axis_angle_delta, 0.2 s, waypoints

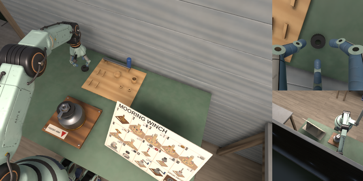R 637 186 78, -1 0 -100, 7 100 0, 58, tips 0 -37 147, 32 18 147, -32 18 147. Base. Camera 146 -375 867, 48 18 -86, 40 -92 4

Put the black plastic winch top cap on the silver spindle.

position: 0.7 0.3 -1.9; rotation: 0.04 -0.33 0.94 2.8; gripper: 5.7; thumb: 0.0 0.0 0.0; index: 0.0 0.0 0.0; middle: 0.0 0.0 0.0
base: 0.0 0.0 0.0
